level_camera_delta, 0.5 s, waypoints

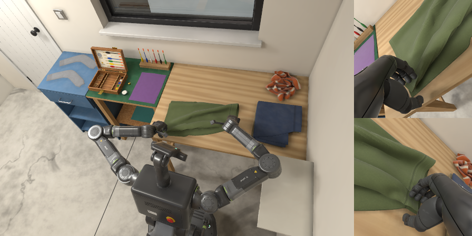R 129 1373 794, 0 100 1, 29 -1 96, 37, tips 15 21 124, 21 73 125, 4 73 125, -12 74 122, -28 75 109. L -299 1373 786, 0 100 0, -34 0 -94, 37, tips 15 -21 124, 21 -73 125, 4 -73 125, -12 -73 121, -28 -76 109. Base. Camera 1401, -13 83 54, 99 15 0

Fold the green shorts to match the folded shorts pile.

R495490480501500499506t500498500i500503500m500503500r500503500l500503500 L494492482501500499506t500502500i500497500m500497500r500497500l500497500 B500500500
